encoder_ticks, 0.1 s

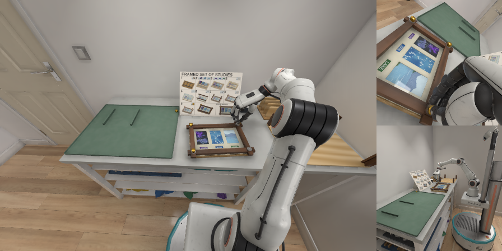R joints 18 34 69 -4 113 -153, 633 -65 83, -1 -1 -100, -10 100 -1, 0, tips 21 58 174, 33 77 177, 9 77 177, -14 58 87, -30 57 79. Torso joints 340. Base. Camera 21 167 609, 70 10 -71, 15 -99 0
2248,2433,2839,2000,3336,304,0,21,58,174,33,77,177,9,77,177,-14,58,87,-30,57,79,340,0,0,2048

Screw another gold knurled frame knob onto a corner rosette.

2247,2438,2840,2001,3335,302,0,22,59,175,33,76,177,9,77,177,-14,59,87,-30,57,79,339,0,0,2048
